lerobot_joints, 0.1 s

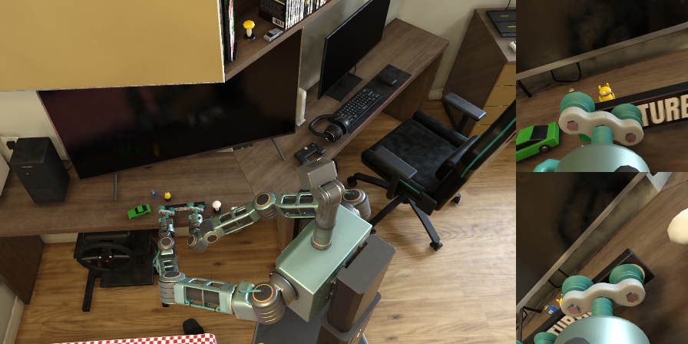R joints 67 -18 77 40 23 103 -16, 674 22 821, 76 -65 -2, -57 -65 -51, 0. L joints 73 27 58 61 -42 -1 -116, 757 117 821, 75 -66 0, -57 -65 -50, 0. Torso joints 604. Camera -314 716 2515, 42 -47 -78, -75 -66 0
{"right_j1.pos": 67.0, "right_j2.pos": -18.1, "right_j3.pos": 77.2, "right_j4.pos": 40.1, "right_j5.pos": 22.6, "right_j6.pos": 103.2, "right_j7.pos": -15.8, "right_grip.pos": 0, "left_j1.pos": 73.1, "left_j2.pos": 26.6, "left_j3.pos": 58.0, "left_j4.pos": 61.2, "left_j5.pos": -41.7, "left_j6.pos": -0.6, "left_j7.pos": -115.8, "left_grip.pos": 0, "t1.pos": 604.4}

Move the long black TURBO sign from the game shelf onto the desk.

{"right_j1.pos": 67.2, "right_j2.pos": -16.4, "right_j3.pos": 74.3, "right_j4.pos": 43.8, "right_j5.pos": 15.2, "right_j6.pos": 103.7, "right_j7.pos": -22.0, "right_grip.pos": 0, "left_j1.pos": 72.6, "left_j2.pos": 26.1, "left_j3.pos": 58.3, "left_j4.pos": 60.2, "left_j5.pos": -42.4, "left_j6.pos": 0.1, "left_j7.pos": -116.4, "left_grip.pos": 0, "t1.pos": 604.7}
